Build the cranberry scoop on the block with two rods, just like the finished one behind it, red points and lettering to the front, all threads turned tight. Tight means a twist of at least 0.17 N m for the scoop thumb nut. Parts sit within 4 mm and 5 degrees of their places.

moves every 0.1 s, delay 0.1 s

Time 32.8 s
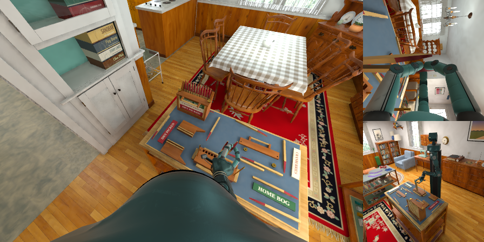C554 R561647316556504583549418471009t500490651i509505650m485509653e480647234

R498507501
R498508501500500499500
R497509501499500498500
R497510501499500498500
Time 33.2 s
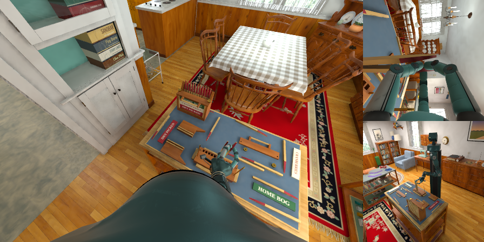C554 R560650317556503583548417470009t500490651i509505650m485509653e479647233

R497511501499500498500
R497510502499500498500
R497507501
hold
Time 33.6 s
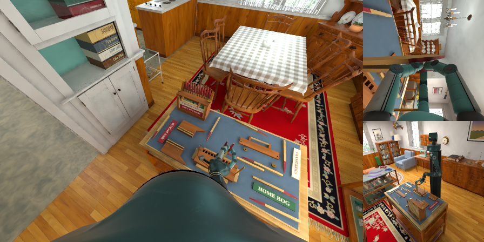C554 R559655317556503583545415472008t500490651i508505650m485509653e478646231

R500500500
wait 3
R501500500t500504498i496498498m512493494
Rt500498500i502501500m506497497
R502500499t500491501i508504502m499500499
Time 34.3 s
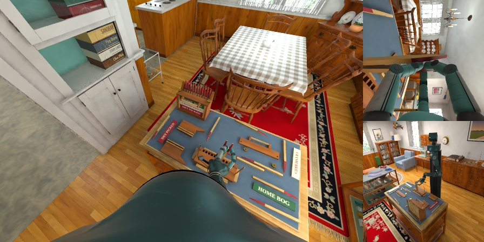C554 R559655317556503583545415472009t500490651i509505650m484509653e478646231

R501500497t500489501i510506502m497502499
R497497492t500490502i509505503
R494493485498500498500t500493501i506503502m498501500
R499486478494498493500t500492501i504503501m496502501
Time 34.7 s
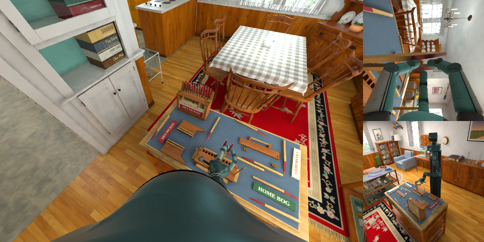C554 R558654315556503583545415472025t500479653i518510652m482510652e475645231

R508478475490497488500t500496500
R524473478485495483500t500499499
R537472483481493480500
R543477485478491480500t500501500
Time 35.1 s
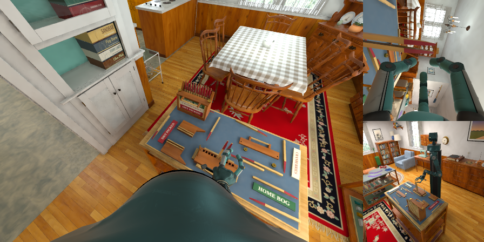C554 R565645305552507585528404491033t500475652i521512653m479512653e484648240

R543484485476490481500
R540499485475489484500
R536514484474488486500t500501500
R533526483473487489500
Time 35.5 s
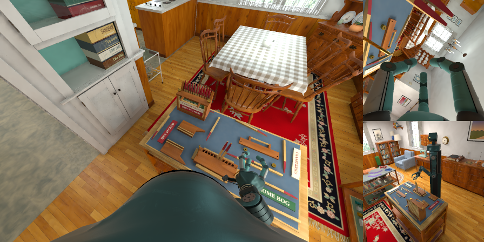C554 R581642299542526587500404528033t500475653i521512653m479512653e507650246

R530533482473487492500
R526536480473486495500
R522536478472486497500
R518534477471486498500
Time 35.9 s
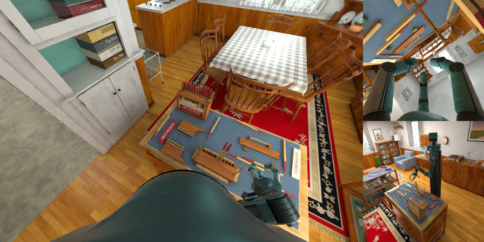C554 R594657290528555578481423561032t500476652i521512653m479512653e521648248

R514532476471485500500
R512529475471486501500
R510527475471487502500
R509526474471487502500
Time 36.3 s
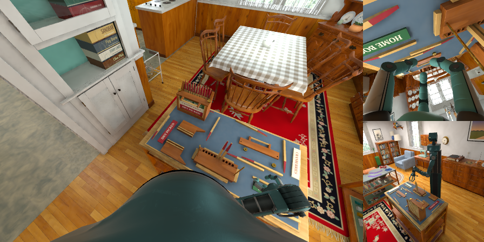C554 R600671278513584553465454582032t500476652i521512653m479512653e529645251

R507525474471486503500
R506524474472487503500
R505524476474488502500
R503525483481491501500
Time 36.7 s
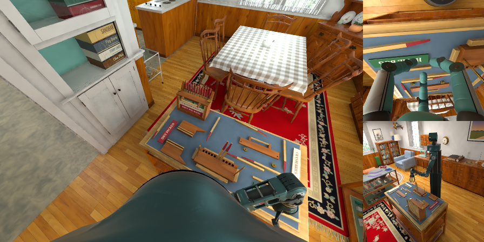C554 R602683266501599515449488585032t500476652i521512653m479512653e532643254

R502526490489495501500
R500522495495498500500
R500514499
R499507500
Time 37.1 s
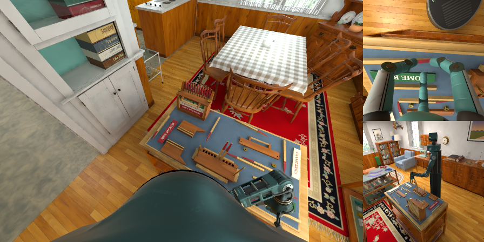C554 R603693261500600500443500582032t500476652i521512653m479512653e531644255

hold
hold
hold
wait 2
R501507501
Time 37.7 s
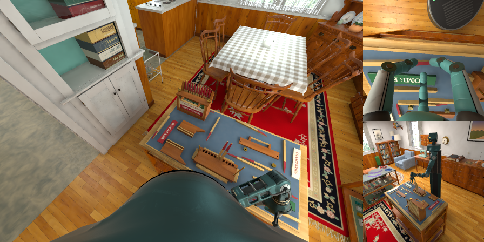C554 R603694261500600500443500582032t500476652i521512653m479512653e531644255

R501514501
R501516501
R500515500
R500509500
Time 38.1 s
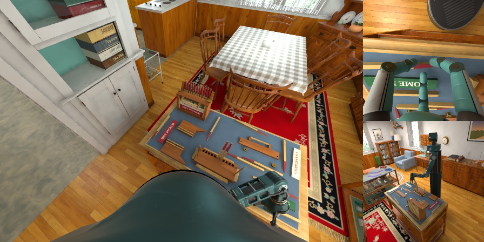C554 R603699262500600500443500582032t500476652i521512653m479512653e531644255

hold
Rt500503500i497498500m503498500
Rt500505500i495497500m505497500
Rt500505500
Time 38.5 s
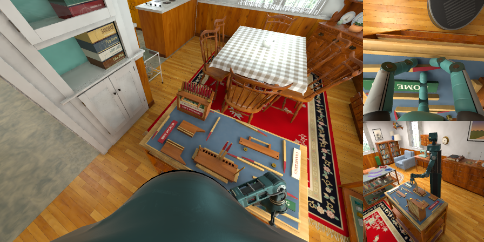C554 R603700262500600500443500582031t500477652i521512653m479512653e531644255

Rt500505500i494497500m505497500
Rt500505500i494497499m505497500
Rt500505500i494496499m505497500
Rt500505500i493496499m501499499
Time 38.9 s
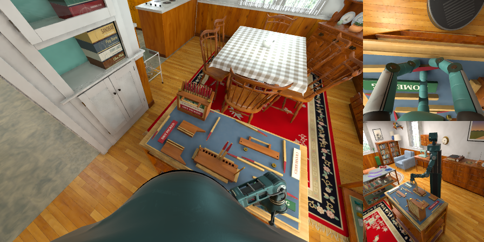C554 R603700262500600500443500582020t500484653i518511653m485509653e531644255

Rt500506499i494497499
Rt500506499i500500499
Rt500502499i498499499m505497498
Rt500504498i494497497m509495496
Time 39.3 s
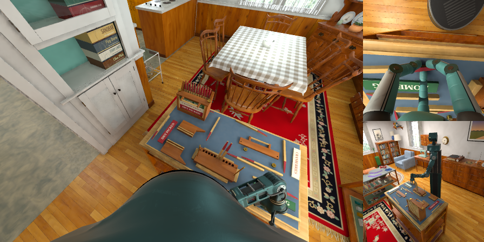C554 R603700262500600500443500582015t500487653i513508652m484509653e531644255

Rt500507496i490494495m514492494
Rt500509496i490494495m514492493
Rt500508496m513493494
hold
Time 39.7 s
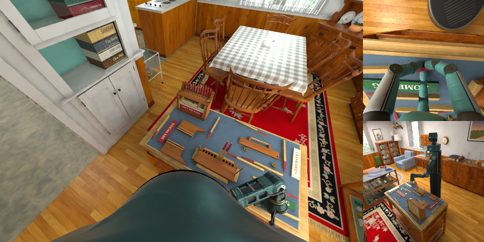C554 R603700262500600500443500582010t500489652i510506651m485508653e531644255

Rt500506497i494497497
Ri494497497
R499500501
R499492501i494498497
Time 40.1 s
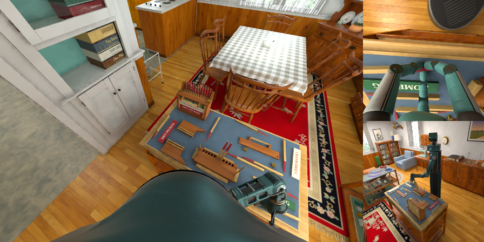C554 R603700262500600500443500582009t500489652i509505651m485509653e531644255

R499483502502501501500i494498497m513492493
R498475507508504500500i494498497
R496471512515508500500i494499497
R492472516522511500500i494499497
